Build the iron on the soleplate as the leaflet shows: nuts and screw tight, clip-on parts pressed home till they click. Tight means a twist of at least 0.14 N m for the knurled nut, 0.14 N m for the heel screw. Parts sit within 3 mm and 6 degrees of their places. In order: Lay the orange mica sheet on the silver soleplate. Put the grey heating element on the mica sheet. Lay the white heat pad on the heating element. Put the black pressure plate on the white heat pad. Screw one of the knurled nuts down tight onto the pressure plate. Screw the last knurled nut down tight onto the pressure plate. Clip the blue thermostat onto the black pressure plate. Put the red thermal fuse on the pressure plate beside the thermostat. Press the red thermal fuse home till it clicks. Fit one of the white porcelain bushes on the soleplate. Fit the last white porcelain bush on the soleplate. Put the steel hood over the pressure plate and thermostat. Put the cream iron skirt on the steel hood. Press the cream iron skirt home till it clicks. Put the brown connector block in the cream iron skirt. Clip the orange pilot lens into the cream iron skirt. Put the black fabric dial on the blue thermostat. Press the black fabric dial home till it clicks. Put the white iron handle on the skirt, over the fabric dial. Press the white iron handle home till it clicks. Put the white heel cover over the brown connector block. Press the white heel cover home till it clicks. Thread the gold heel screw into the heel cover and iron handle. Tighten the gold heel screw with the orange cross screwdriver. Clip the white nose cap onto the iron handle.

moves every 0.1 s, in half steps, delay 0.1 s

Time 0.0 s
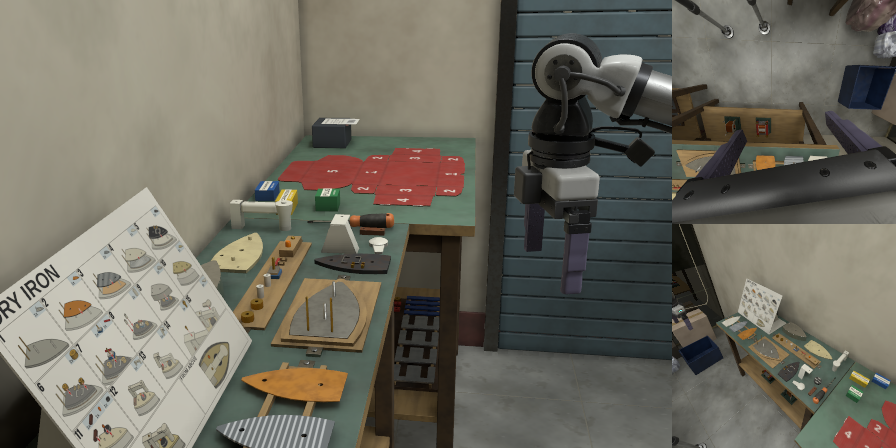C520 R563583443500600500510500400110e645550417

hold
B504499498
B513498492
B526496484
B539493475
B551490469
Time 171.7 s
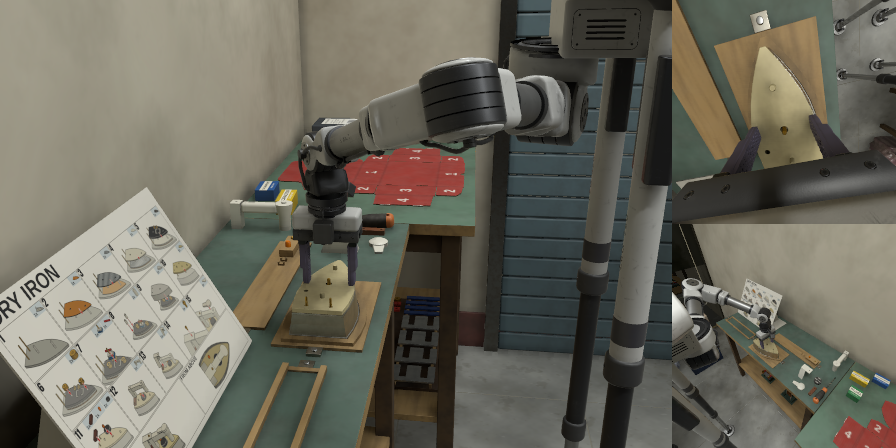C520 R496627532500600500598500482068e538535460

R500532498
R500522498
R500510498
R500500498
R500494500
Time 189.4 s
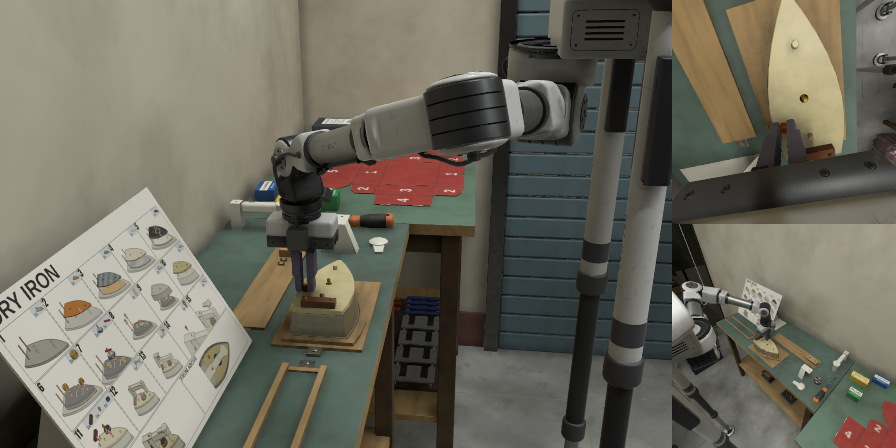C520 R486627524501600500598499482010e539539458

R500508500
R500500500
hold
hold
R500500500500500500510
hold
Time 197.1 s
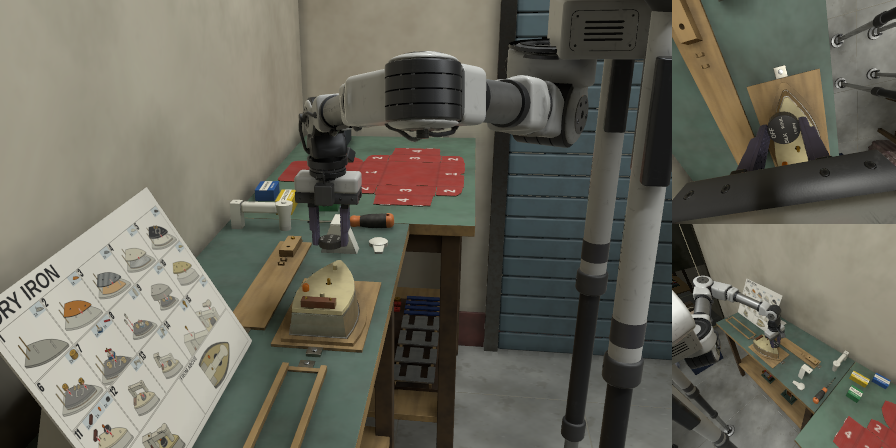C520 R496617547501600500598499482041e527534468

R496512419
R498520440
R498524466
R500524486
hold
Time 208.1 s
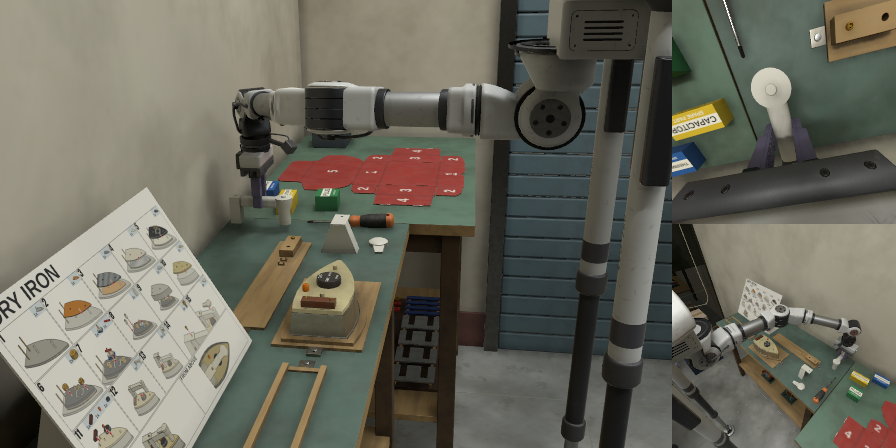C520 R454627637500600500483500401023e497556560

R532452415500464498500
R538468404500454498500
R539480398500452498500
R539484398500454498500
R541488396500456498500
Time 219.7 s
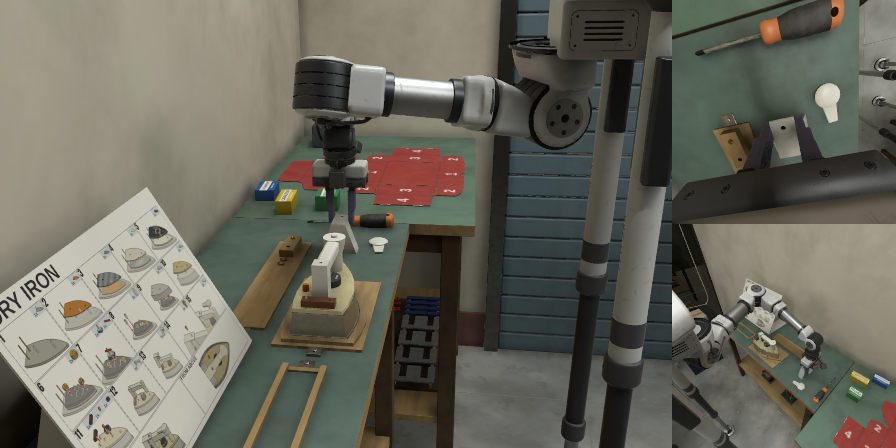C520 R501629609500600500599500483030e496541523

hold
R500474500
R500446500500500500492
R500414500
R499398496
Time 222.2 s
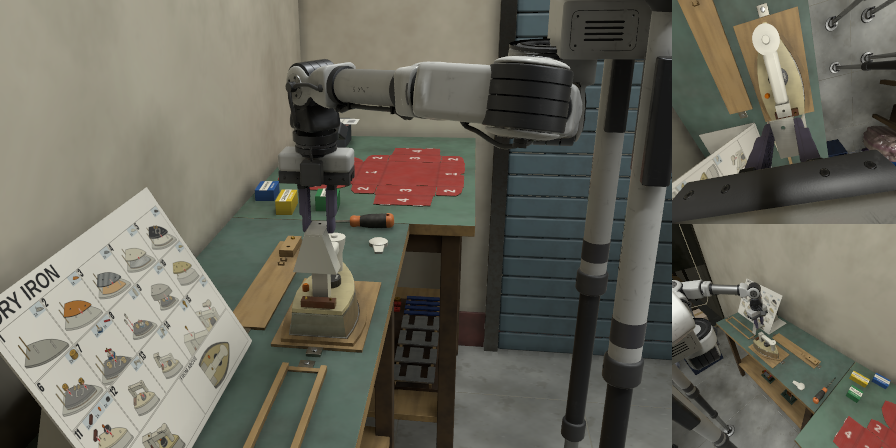C520 R493599516500600500598500482028e555533452

R500548500
R500534500
R500516500
hold
R500500502
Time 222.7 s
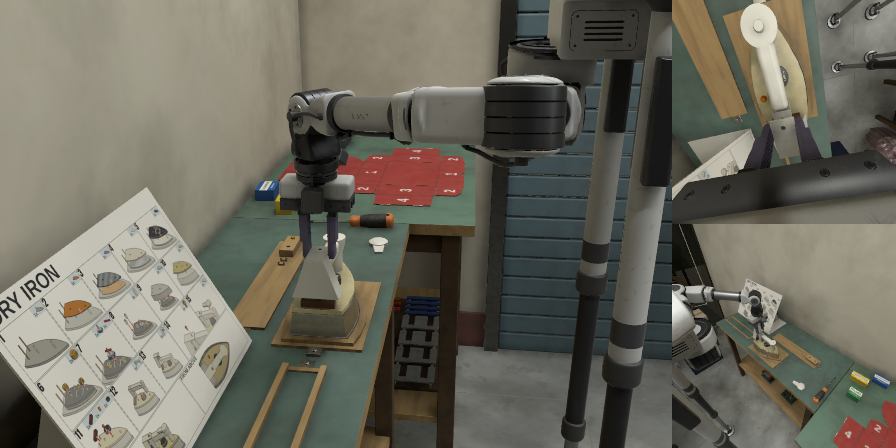C520 R492608516500600500598500482030e554538451

hold
hold
hold
R500506500500500498500
R498512502
R498514502
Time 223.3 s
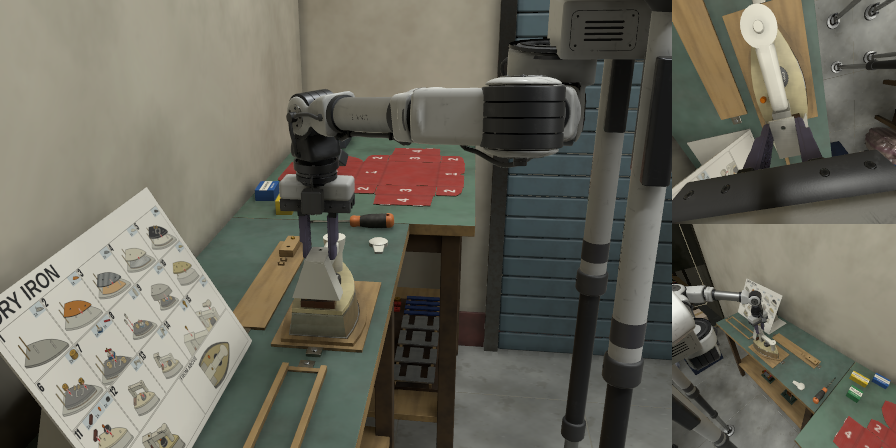C520 R493609516501600500598499482031e554538451

R500514500500498500500
R500516500
R500516500
R500510500
hold
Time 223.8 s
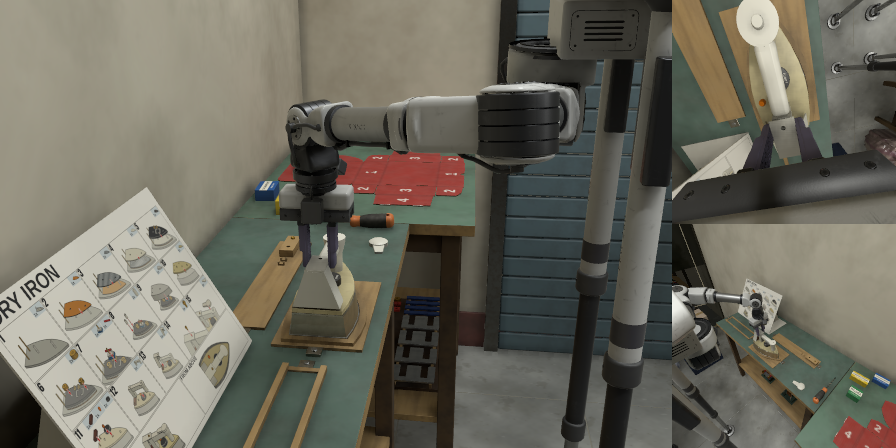C520 R492613517501600500598499483031e553540451

hold
R500500500500500500510
hold
hold
hold
R500498500
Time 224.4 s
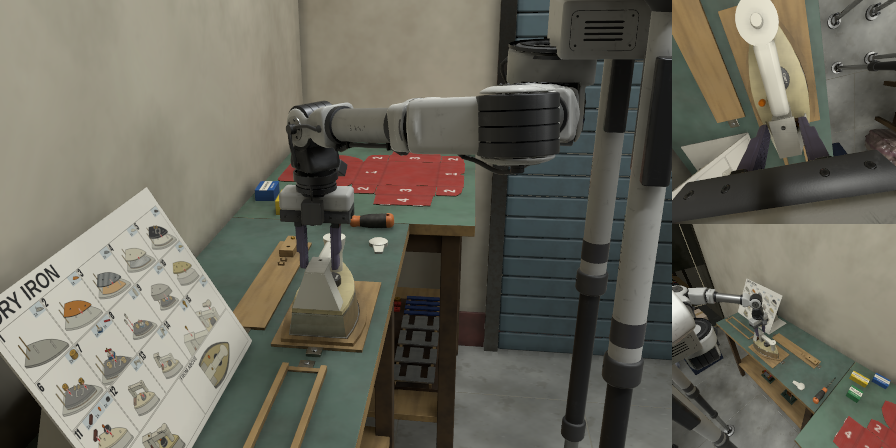C520 R492613517501600500598499483041e553540451

R500488500
R500476498
R498476490
R497482484
R498492488
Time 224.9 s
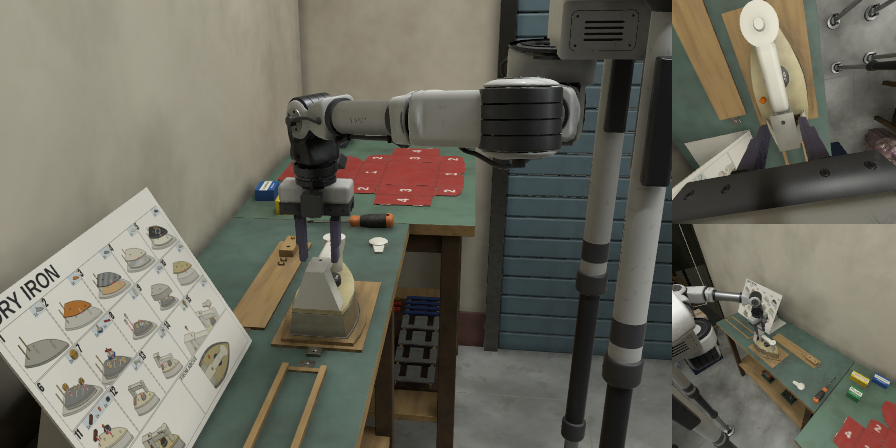C520 R492609516501600500598499483041e554538451

hold
hold
R500500500500500500469
hold
hold
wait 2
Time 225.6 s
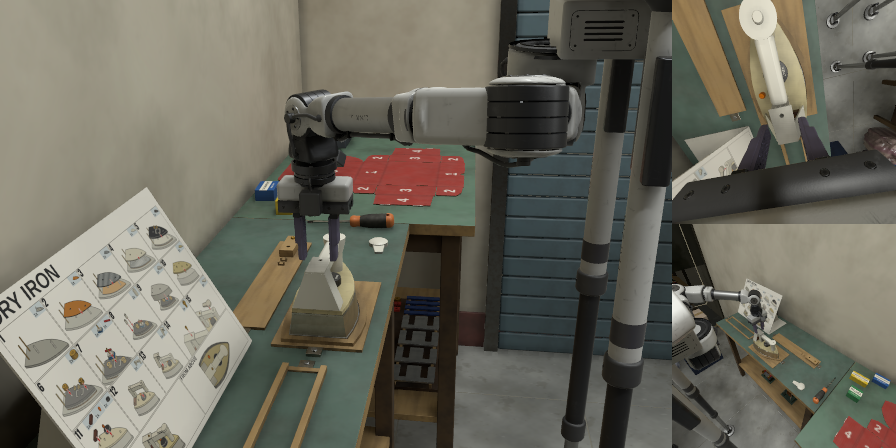C520 R492608514501600500598499483032e555538451

hold
hold
hold
R500504500
R500512500
R500518500
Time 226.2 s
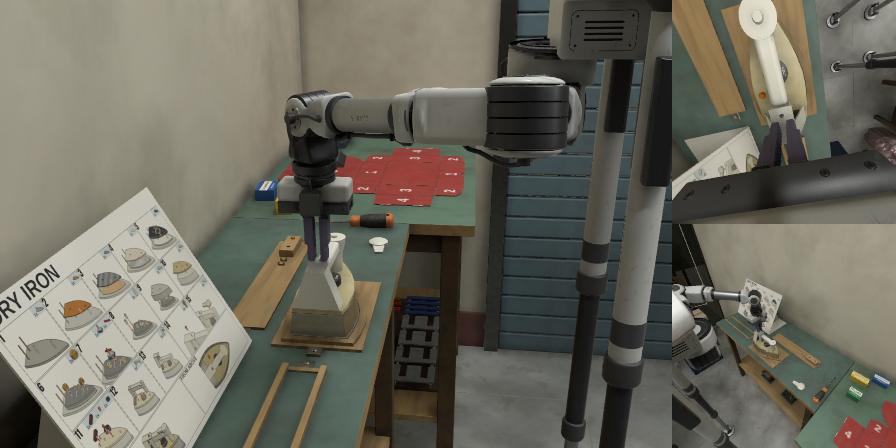C520 R492609514501600500598499483009e555538451

R500516500
R500514500
R500518502
R500520502
hold
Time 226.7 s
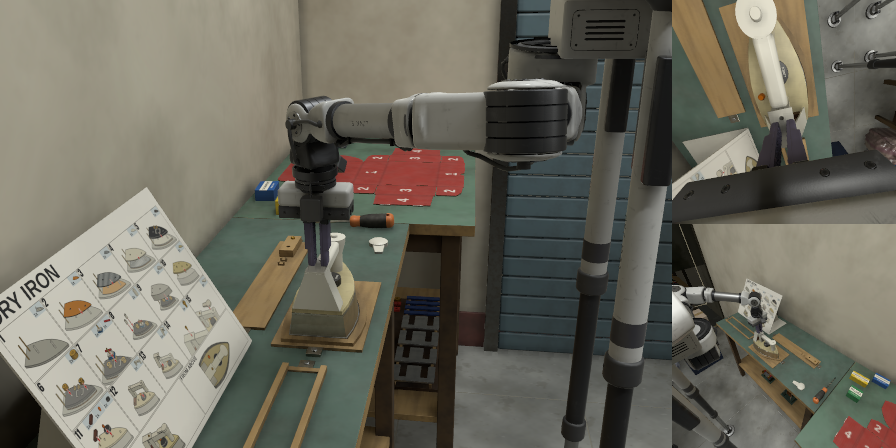C520 R492611514500600500598499483009e554539451

R500512500
R500498500
R500492500
hold
hold
hold
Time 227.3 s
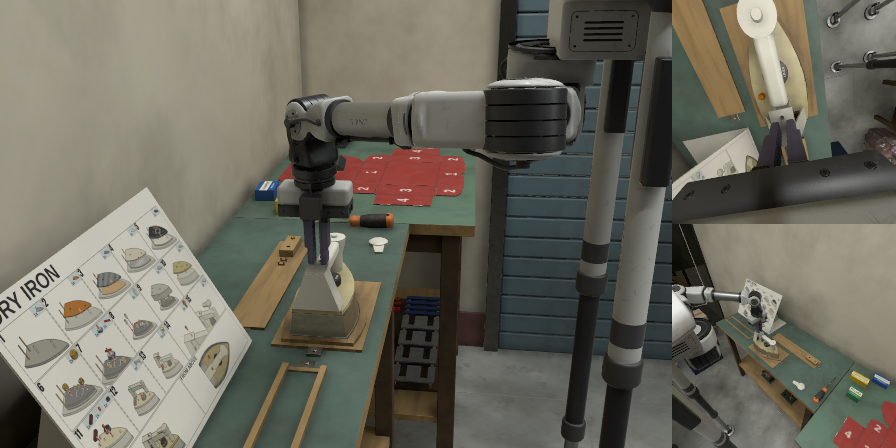C520 R492610514501600500598499483009e554539451

hold
R498482511500498500500
R495466527502490500510
R488476559500460500500e451486523
R483498588500430500500
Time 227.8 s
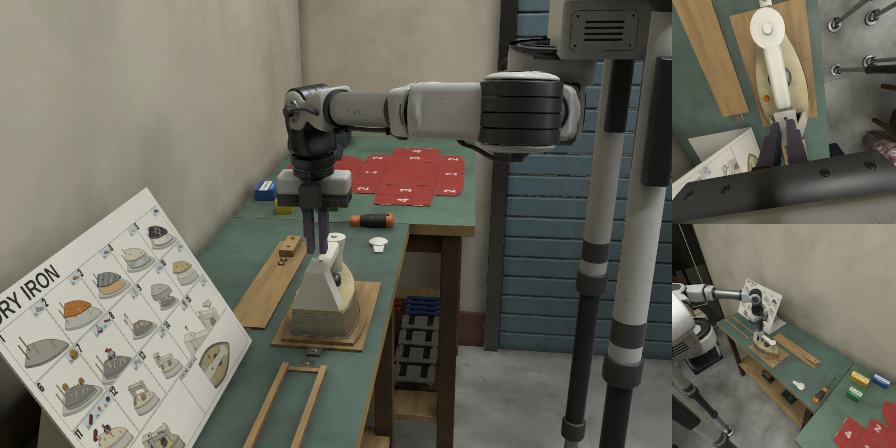C520 R491606518501600501599499488009e553537452

R478516609500416500500
R477520614500414502500
R477522616500414502500
R477522616500414502500
R477522616502414500500
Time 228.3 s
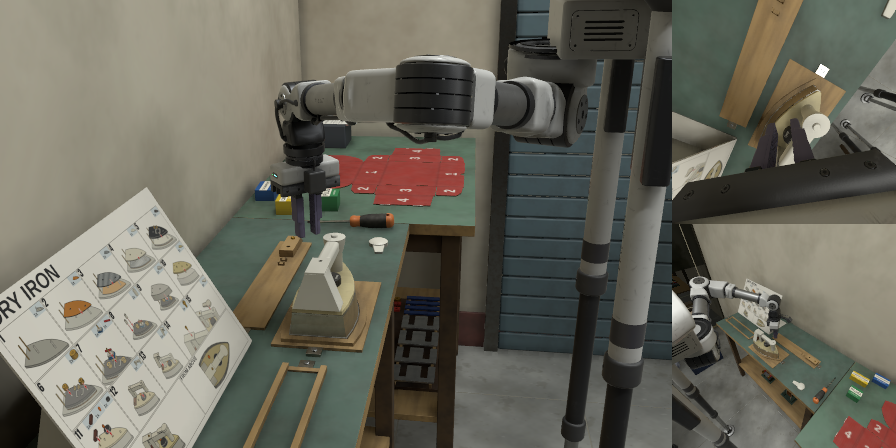C520 R486610546500600500582500558019e530534465

R477522616502414502500
R479522615500414502500
R480522617500414500500
R477522616500414500500
R477524614500414500500
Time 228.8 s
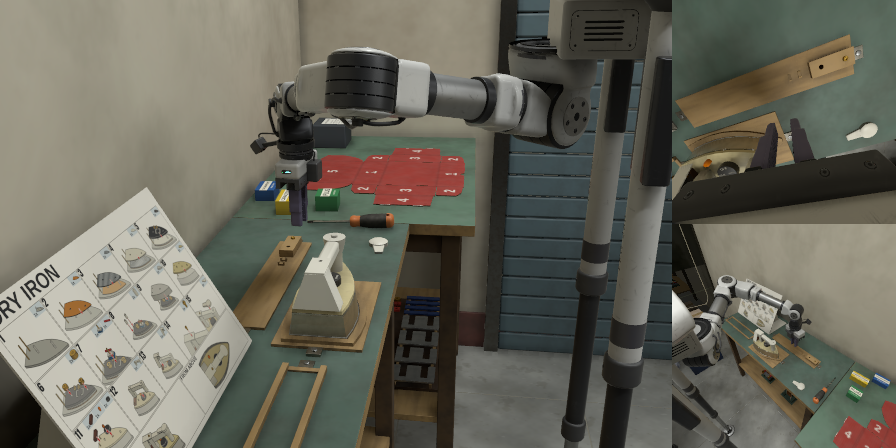C520 R480616575501600500520500598019e509534489

R479524611500412502500e453522604
R482528605502412502500e462524598
R484532586502426502500
R487536565500444500500
R492542546500468500500
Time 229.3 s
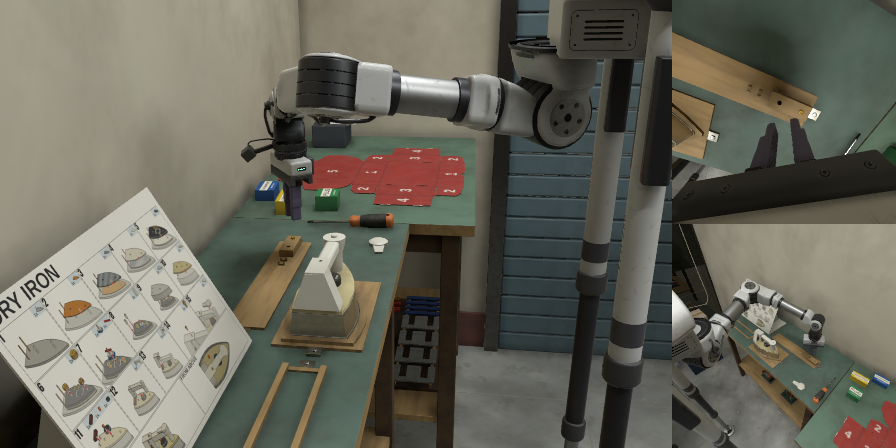C520 R475623601500600499451501587019e498539515

R494548534
R497542519
R499532506
R500516500
hold
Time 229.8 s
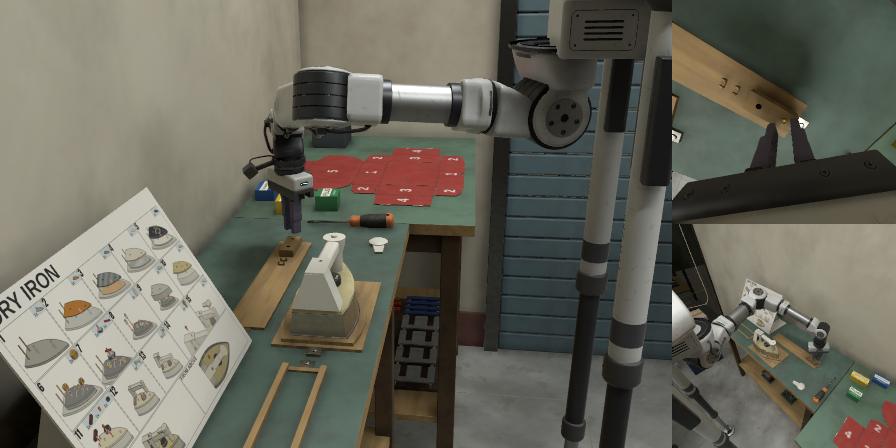C520 R474633607500600499443501582019e495545524

hold
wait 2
R500510500
R500520500
R500522502
R498516502
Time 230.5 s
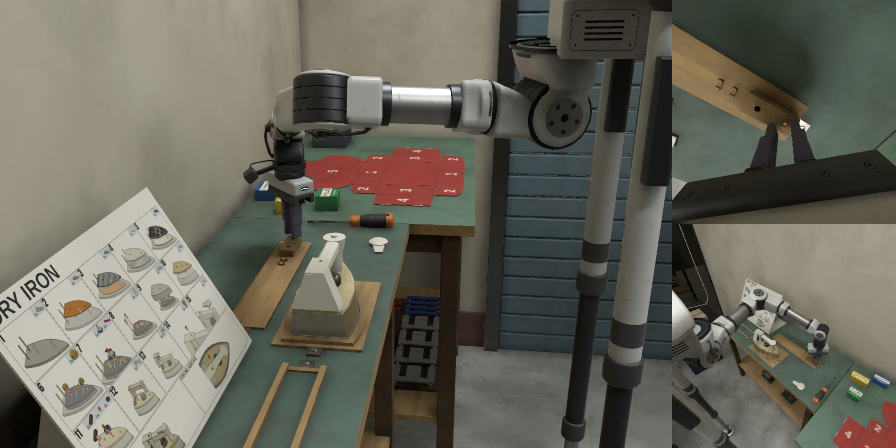C520 R474635607500600499443501582019e495547524

hold
hold
hold
R500500498500500500487
hold
hold
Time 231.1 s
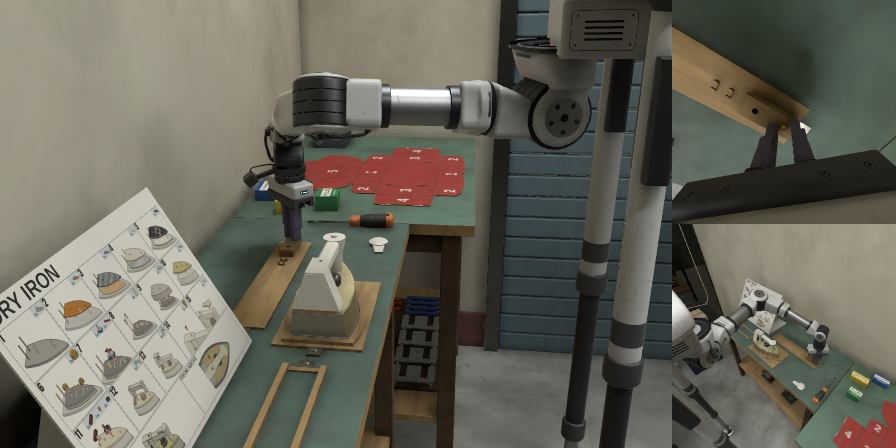C520 R474637607500600499443501582019e495548525

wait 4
R500500500500500500497
hold
hold
R502478500
R503454493500498500500
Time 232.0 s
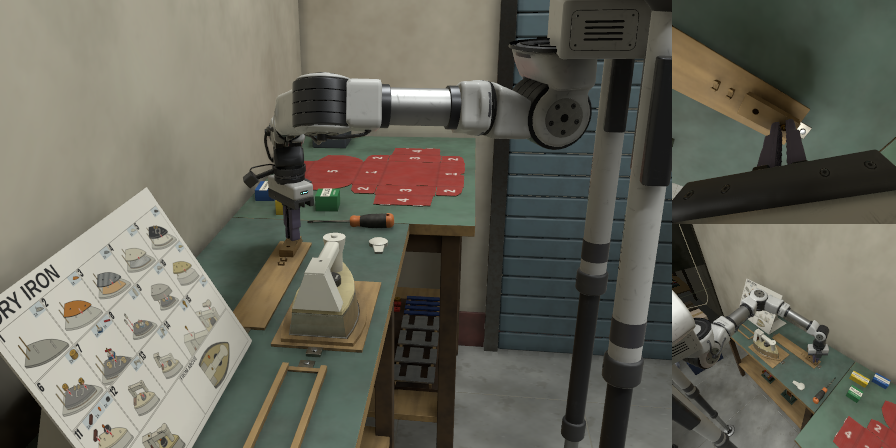C520 R474637607500600499443501582008e495548525

R506438466500486500500
R513440435500474500500
R517450410500466500500
R521462399500460500500
R522470395500458500500
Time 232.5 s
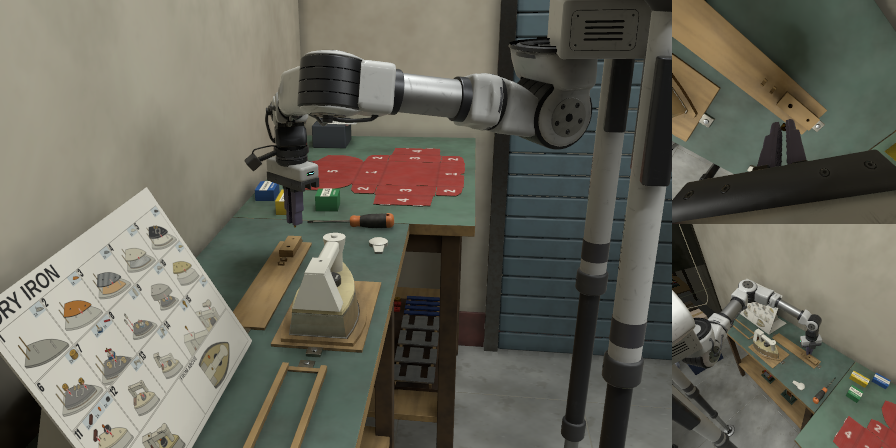C520 R477623593500600500429500570008e498538512

R522472393500458498500
R520470393500458498500
R520470395500458498500
R522470395500460500500e569470415
R522472395500460500500e572490412
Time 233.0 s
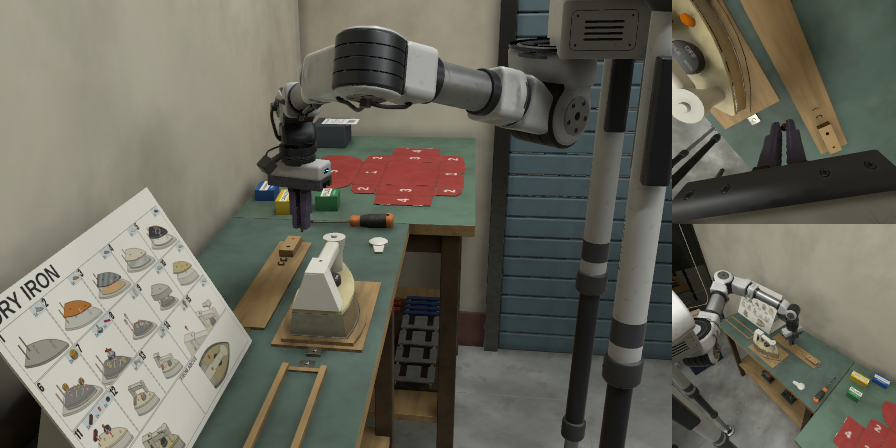C520 R483615566500600500408500539008e512528488

R522470395500460498500e576506412
R522470395500458498500e582500421
R522470393498458498500e589486430
R522472395498460500500e593482439
R521472399500462500500e591510438
